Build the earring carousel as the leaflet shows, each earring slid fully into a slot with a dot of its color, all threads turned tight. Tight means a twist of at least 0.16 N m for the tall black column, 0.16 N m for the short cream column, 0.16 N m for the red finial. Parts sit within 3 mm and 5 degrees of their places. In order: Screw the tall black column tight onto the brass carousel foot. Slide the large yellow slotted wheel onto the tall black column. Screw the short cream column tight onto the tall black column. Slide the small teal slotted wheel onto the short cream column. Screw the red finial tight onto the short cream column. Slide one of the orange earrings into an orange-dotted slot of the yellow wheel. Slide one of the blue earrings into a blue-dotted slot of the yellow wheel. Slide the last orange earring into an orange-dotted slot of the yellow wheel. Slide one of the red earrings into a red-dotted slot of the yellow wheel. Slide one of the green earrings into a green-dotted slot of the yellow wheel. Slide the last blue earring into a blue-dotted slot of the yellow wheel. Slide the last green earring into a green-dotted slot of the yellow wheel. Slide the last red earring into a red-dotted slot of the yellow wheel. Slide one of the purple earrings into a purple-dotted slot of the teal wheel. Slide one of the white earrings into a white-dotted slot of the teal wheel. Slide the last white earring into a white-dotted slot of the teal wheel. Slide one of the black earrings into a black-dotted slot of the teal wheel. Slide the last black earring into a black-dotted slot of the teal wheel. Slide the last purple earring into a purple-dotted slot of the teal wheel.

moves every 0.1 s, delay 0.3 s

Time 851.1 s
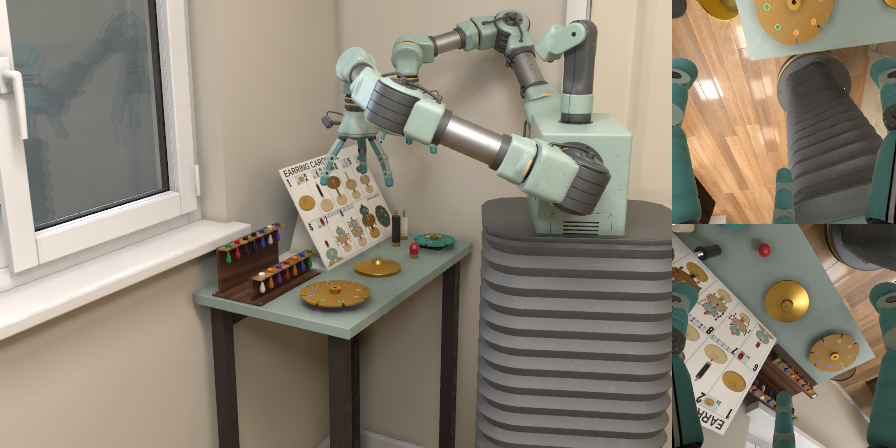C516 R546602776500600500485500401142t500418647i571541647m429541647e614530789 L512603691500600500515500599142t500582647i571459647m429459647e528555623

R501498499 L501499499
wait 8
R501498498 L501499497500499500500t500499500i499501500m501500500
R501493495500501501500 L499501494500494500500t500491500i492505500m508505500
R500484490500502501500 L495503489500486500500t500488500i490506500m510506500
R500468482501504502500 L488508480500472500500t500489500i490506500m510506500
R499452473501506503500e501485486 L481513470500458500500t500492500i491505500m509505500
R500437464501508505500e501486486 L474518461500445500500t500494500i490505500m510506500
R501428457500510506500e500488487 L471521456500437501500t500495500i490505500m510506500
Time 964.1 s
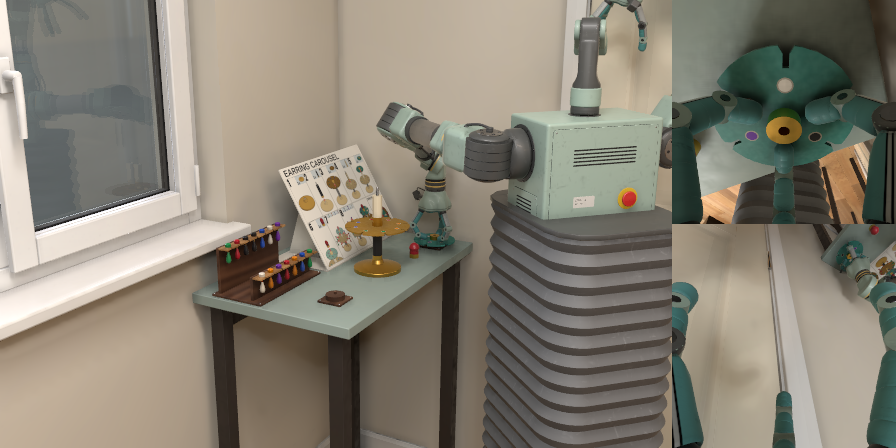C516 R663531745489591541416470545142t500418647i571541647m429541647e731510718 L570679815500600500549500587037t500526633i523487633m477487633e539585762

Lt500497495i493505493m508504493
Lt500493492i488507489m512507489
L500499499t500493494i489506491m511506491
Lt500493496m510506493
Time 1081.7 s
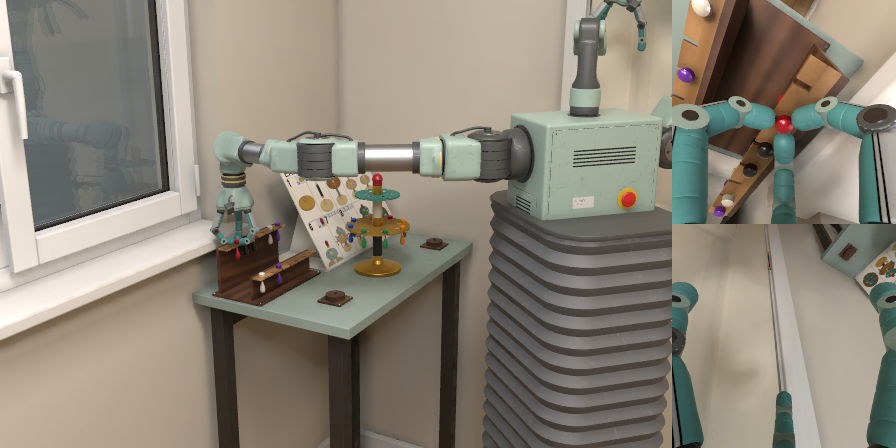C516 R662531745490591541416470545142t500418647i571541647m429541647e731511719 L437654729500600500413500451014t500515633i514492633m487493633e490591684

Lt500496497i491505495m506504495
Lt500496497i493504496m505503496
Lt500496498
hold
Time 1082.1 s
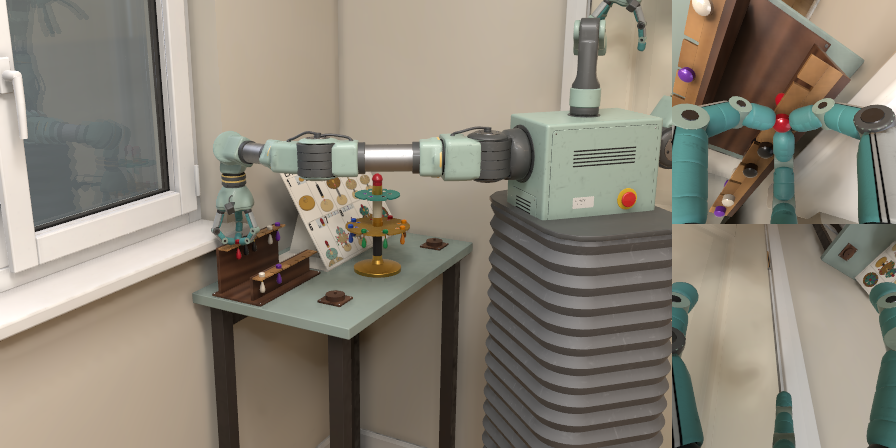C516 R662531745490591541416470545142t500418647i571541647m429541647e730511719 L437654730500600500413500451011t500514632i513492632m489494632e490591683

hold
hold
Li494504496
Lm506503497
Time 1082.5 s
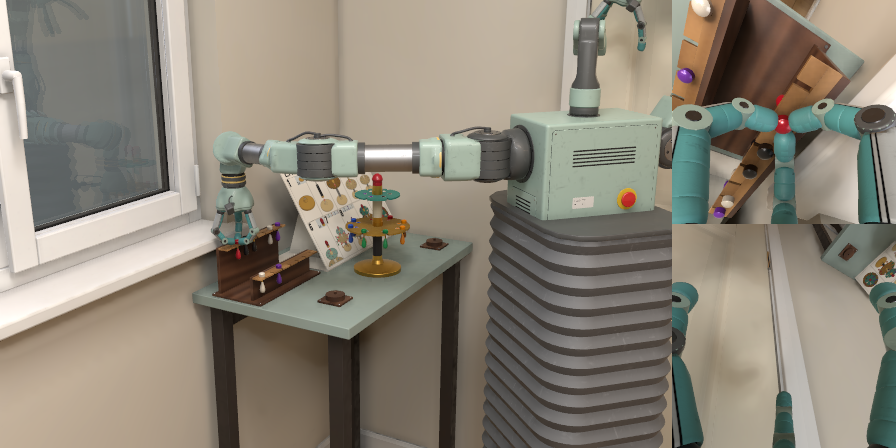C516 R662531745490591541416470545142t500418647i571541647m429541647e731511719 L437654729500600500413500451010t500513631i512493632m489495631e490591683

hold
hold
Li493505496m506503496
L501495499
L502492499t500495497
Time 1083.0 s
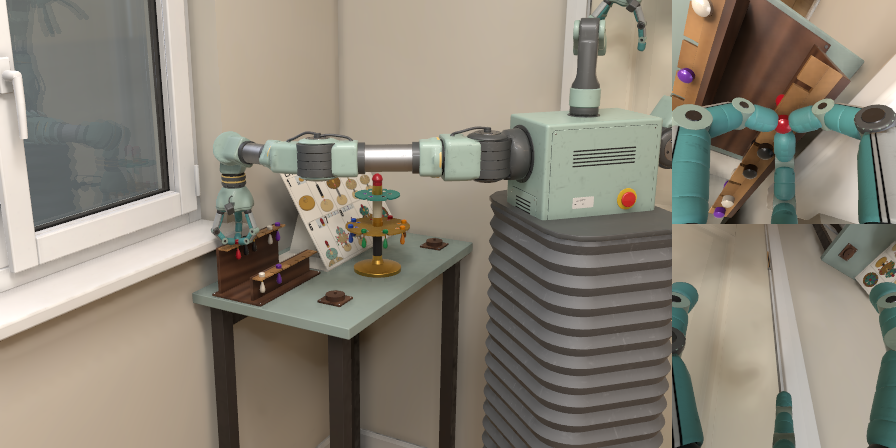C516 R662531745490591541416470545142t500418647i571541647m429541647e731511719 L437654729500600500413500451010t500513632i512493632m490495632e490591683

L507491496i493505495
L515493493
L525494491500502500500i492505495m507503495
L535494493500506500500
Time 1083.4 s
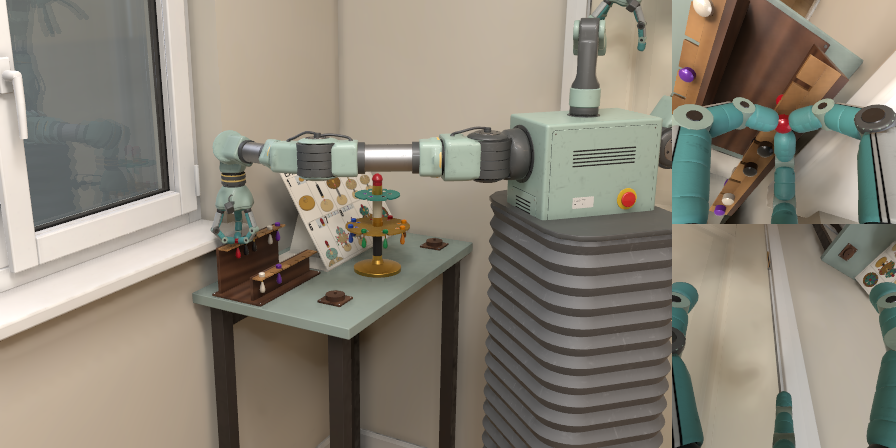C516 R662531745490591541416470545142t500418647i571541647m429541647e731511719 L437653729500600500413500451010t500513632i512493632m490495632e490590683

L546493505499514500500
L555491520498523500500
L561491537497532500500
L563491548497537499500
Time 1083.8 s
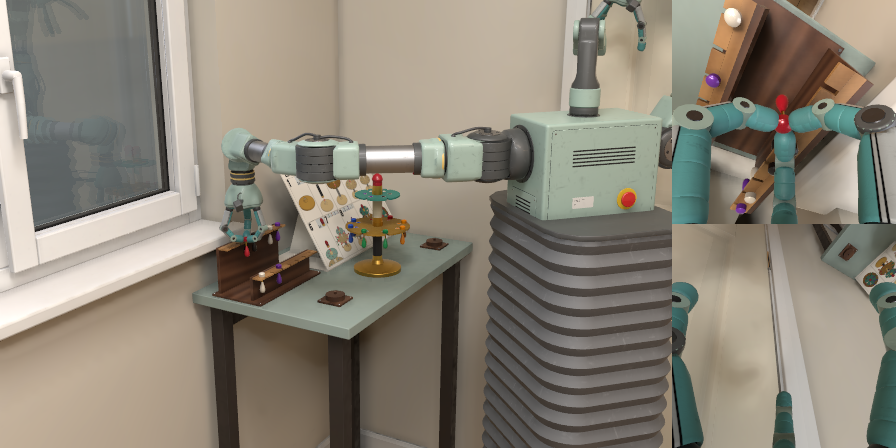C516 R662531744490591541416470545142t500418647i571541647m429541647e731511718 L446651727500600500410500456010t500513632i512493632m490495632e491590673

L563492554497540498500
L562493556497541498500
Re498499500 L561495557496541497500e501493550
L559497558496541497500
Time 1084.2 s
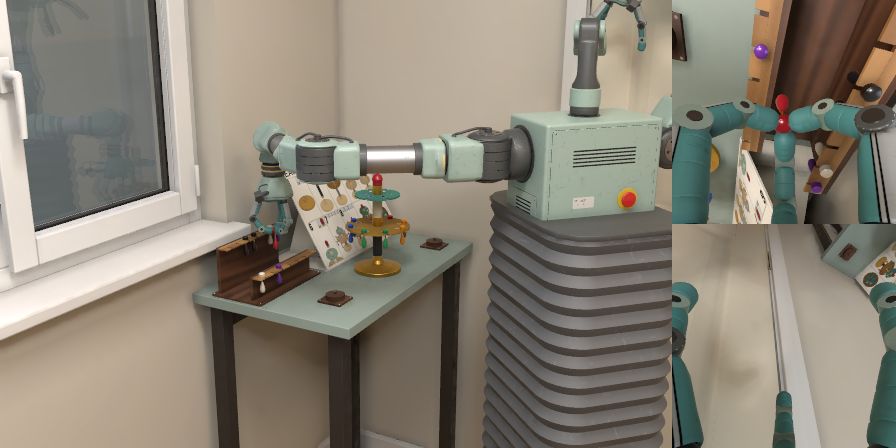C516 R662531745490591541416470545142t500418647i571541647m429541647e731511719 L465649741500600497400499491010t500513632i512493632m490495632e490590677

L557499560496541496500
L554500562497542496500
L553502564497543495500
L553504564497543494500
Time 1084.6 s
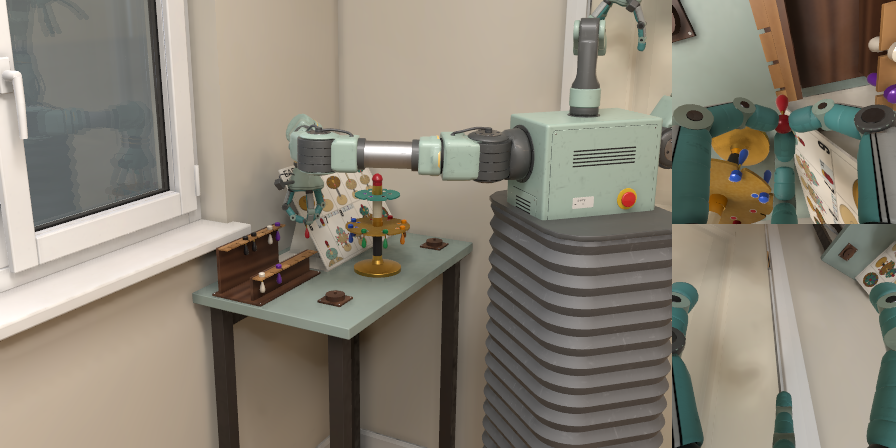C516 R662531745490591541416470545142t500418647i571541647m429541647e730511718 L484648759500600492407503536010t500513632i512493632m490495632e491588693

L555506561496544493500
L557507556496544492500i492506494m506504496
L556506542497541492500
L551505527498536492500
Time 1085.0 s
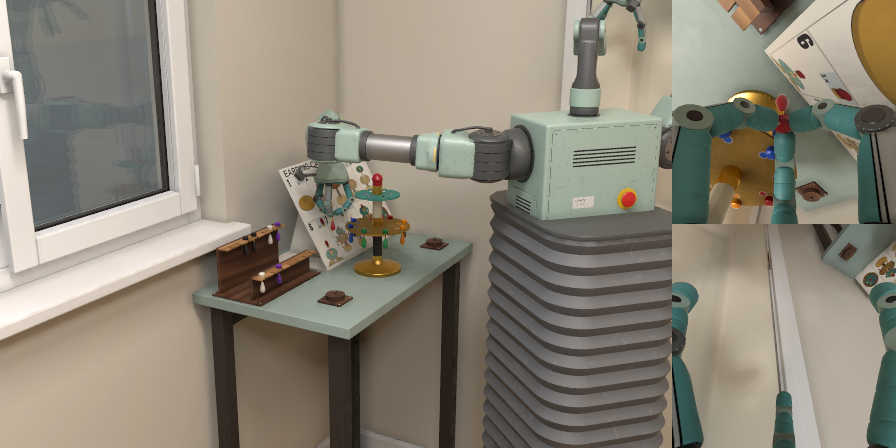C516 R662531745490591541416470545142t500418647i571541647m429541647e730511718 L500650779502599488433510574010t500513632i512493632m490495632e497587716

L540503509499526494500
L528502497499516496500
L515500492500508498500
hold
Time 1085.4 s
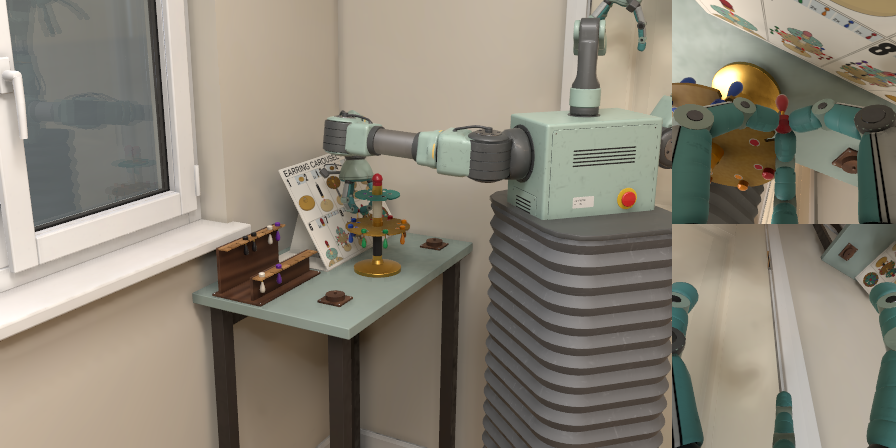C516 R663531745490591541416470545142t500418647i571541647m429541647e730511718 L517652790504598483470517594009t500513632i512494632m489495632e505587730

L502499497
hold
hold
hold
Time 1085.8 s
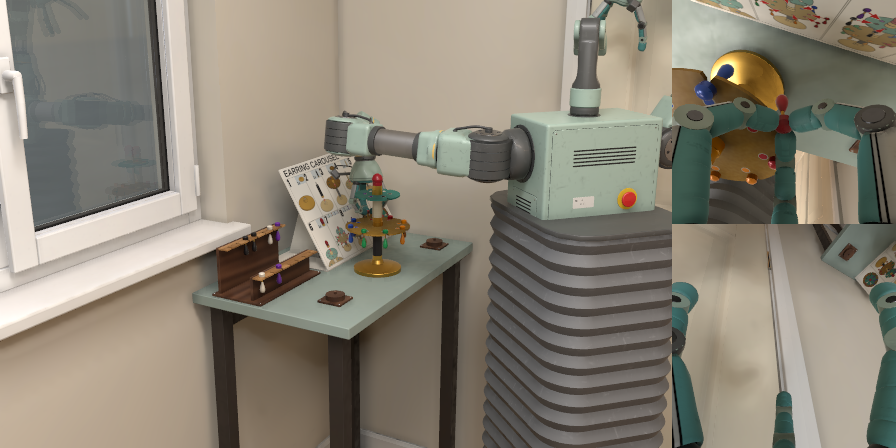C516 R662531744490591541416470545142t500418647i571541647m429541647e730511718 L520652789505598483477518596009t500513632i512494632m489495632e505587730

L502499495
L502499491
L503500487
L503500485
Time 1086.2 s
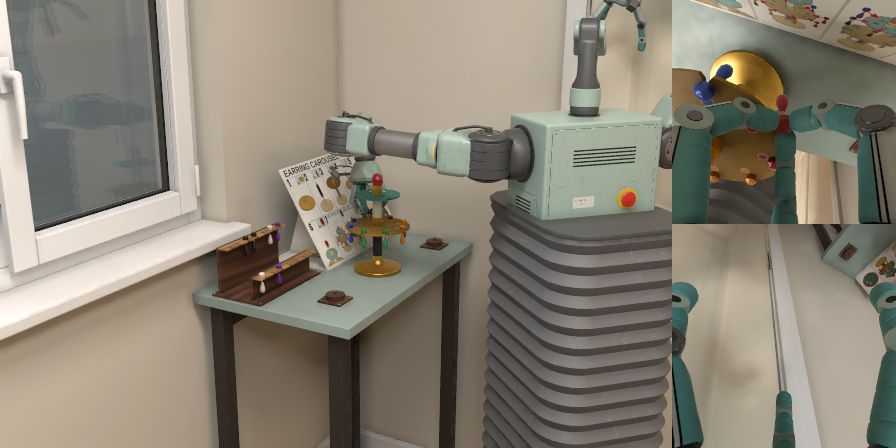C516 R662531745490591541416470545142t500418647i571541647m429541647e730511718 L520653789505598483477518596009t500513632i512494632m489495632e505587730

L504500487
L503500489
hold
L502500496
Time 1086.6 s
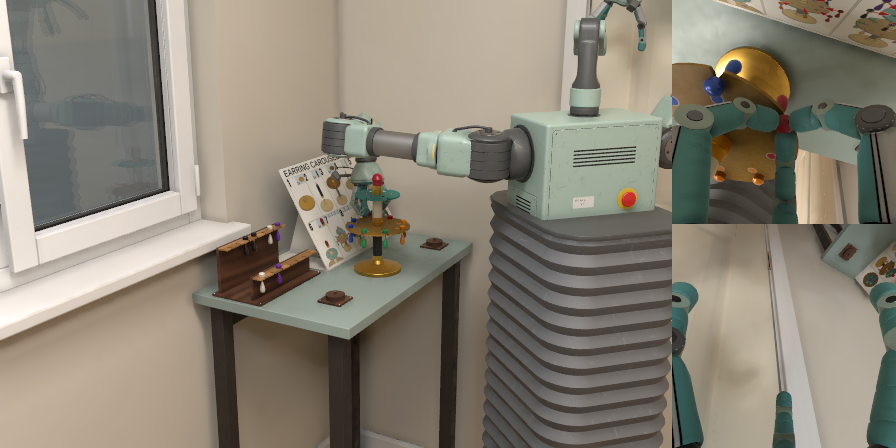C516 R662531745490591541416470545142t500418647i571541647m429541647e730511718 L521653785505598483477518596009t500513632i512494632m489495632e503587726

hold
hold
hold
L501498499
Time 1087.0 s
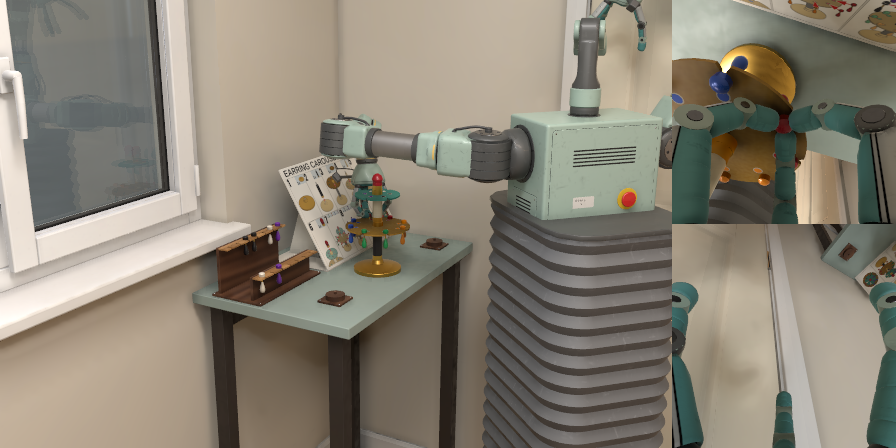C516 R662531745490591541416470545142t500418647i571541647m429541647e730511718 L521653783505598483477518596009t500513632i512494632m489495632e502588725

hold
hold
L501498498
hold
hold
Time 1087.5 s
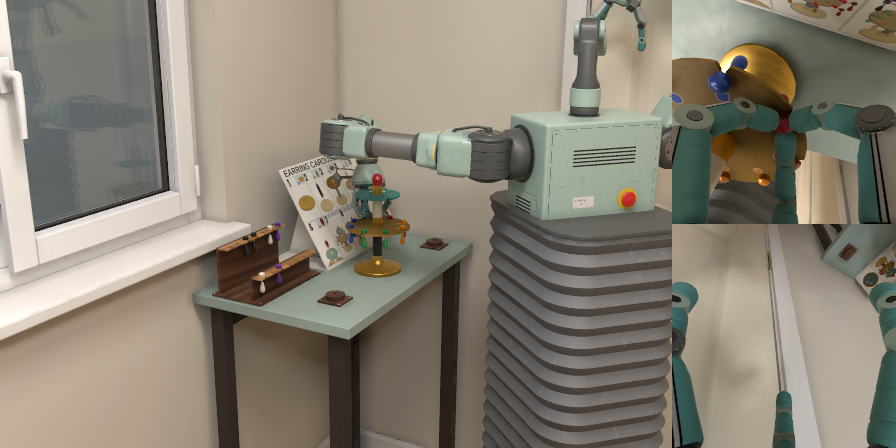C516 R662531745490591541416470545142t500418647i571541647m429541647e730511718 L522653783505598483477518596010t500513632i512494632m489495632e502588725

L501498499
hold
L501498499
Lt500496498i495505496m505502497
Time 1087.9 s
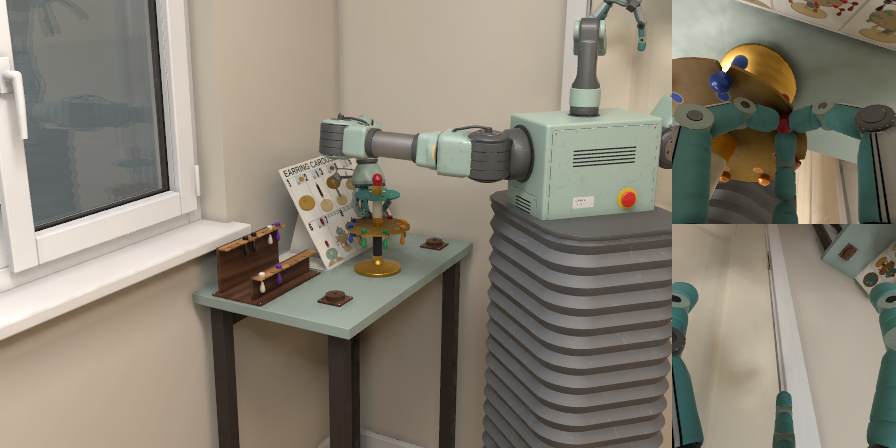C516 R662531745490591541416470545142t500418647i571541647m429541647e730511718 L522653783505598483477518596010t500513632i512494632m489495632e502588725

Lt500499499i498502499m502501499
L501498499t500501500i501500500m499500500
Lt500502500i502499500m498499500
Lt500503500i503498500m497498500
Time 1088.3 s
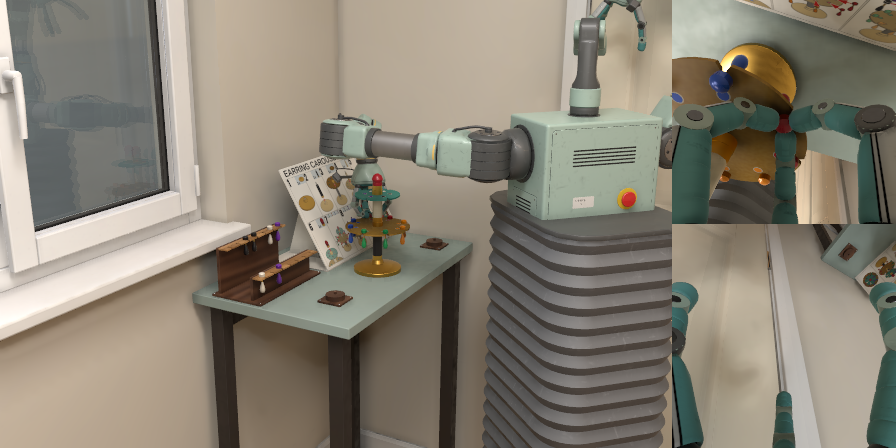C516 R662531745490591541416470545142t500418647i571541647m429541647e730511718 L521653783505598483477518596010t500514632i513494632m489495632e502588725

Lt500504500i503498500m496498500
Lt500506500i505496500m493495500
Lt500505500
hold
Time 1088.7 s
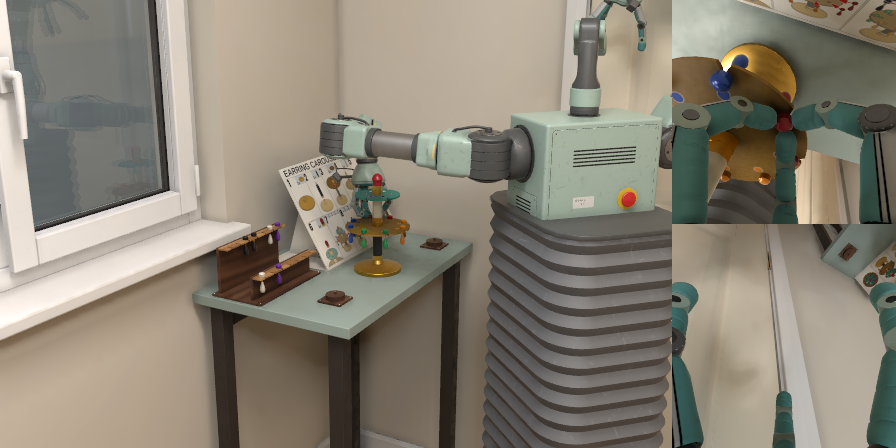C516 R662531745490591541416470545142t500418647i571541647m429541647e730511718 L522653783505598483477518596017t500517632i515492632m486494632e502587725

hold
L501498499
L500494501m500499500
L499489503500499501500
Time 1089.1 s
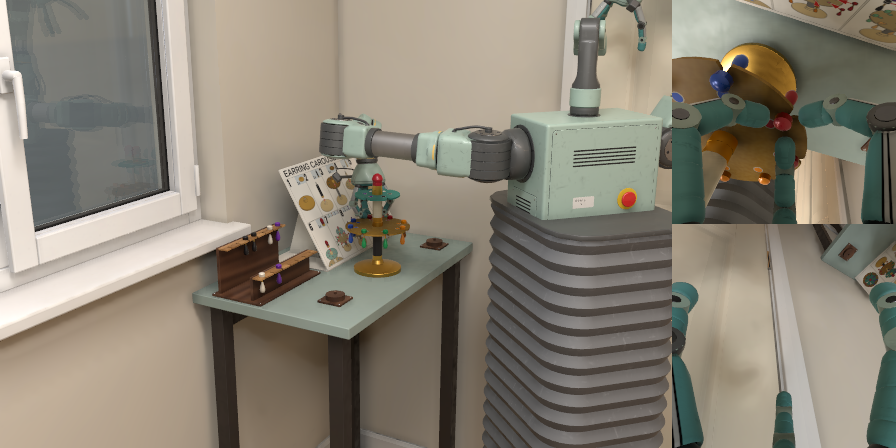C516 R662531745490591541416470545142t500418647i571541647m429541647e730511718 L521653783505598483477518596027t500522632i519489632m481490632e502587725

L491487508500494502500
L481487509500486503500
L465489502500474506500
L452492490501463508500
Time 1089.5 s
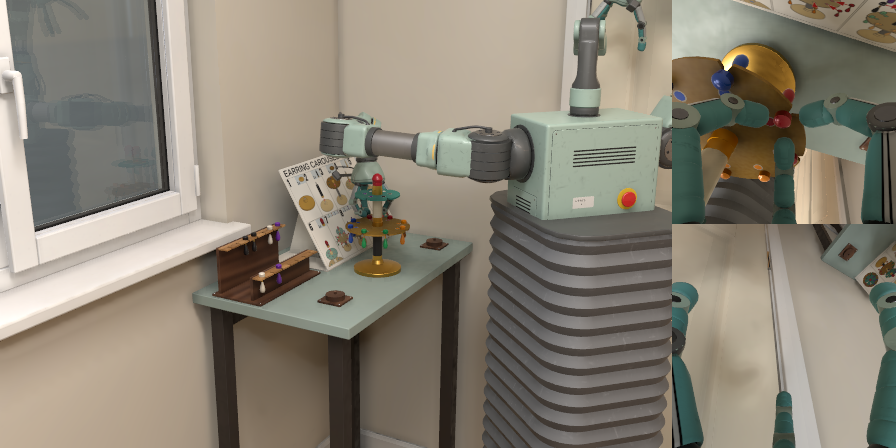C516 R662531745490591541416470545142t500418647i571541647m429541647e730511718 L521651784504598483476518595028t500522632i519489632m481489632e502586726

L443494471502458509500
L442496456504459509500
L446497443505466507500
L452499436505473506500
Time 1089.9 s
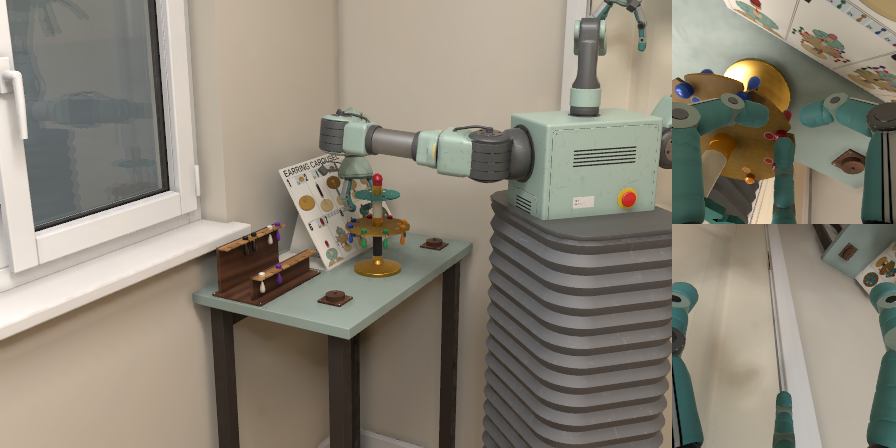C516 R663531745490591541416470545142t500418647i571541647m429541647e730511718 L508649783503599484445515582028t500522632i519489632m481489632e500585722

L456502433505481504500
L458506432505487503500
L457510431505492501500
L456514430504495501500
